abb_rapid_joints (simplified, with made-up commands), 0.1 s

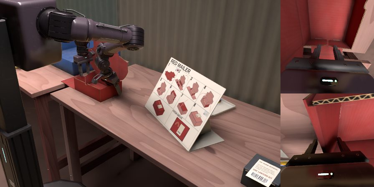R joints 75 25 -110 97 -57 -39 161, 473 -72 34, 40 -2 -92, 6 100 0, 68. L joints 91 37 -116 100 -64 -4 58, 452 168 84, 1 -1 -100, -100 5 -1, 42. Torso joints 855. Base. Camera -518 -1087 724, 69 57 -45, 64 -77 1
T_ROB_R: MoveAbsJ [75.1,24.8,-110.3,97.4,-57.2,-39.2,160.7], v10, fine, tool0;
T_ROB_R: g_MoveTo 67.7;
T_ROB_L: MoveAbsJ [90.8,37.3,-116.0,99.5,-64.3,-3.6,58.2], v10, fine, tool0;
T_ROB_L: g_MoveTo 41.6;
Set_torso [854.5];
Set_base [0.0,0.0,0.0];

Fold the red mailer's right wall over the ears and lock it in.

T_ROB_R: MoveAbsJ [73.7,25.3,-109.4,96.8,-56.4,-41.3,159.3], v80, fine, tool0;
T_ROB_R: g_MoveTo 67.5;
T_ROB_L: MoveAbsJ [89.4,36.4,-116.8,97.7,-63.3,-3.7,57.2], v80, fine, tool0;
T_ROB_L: g_MoveTo 44.5;
Set_torso [853.3];
Set_base [0.1,0.0,0.0];
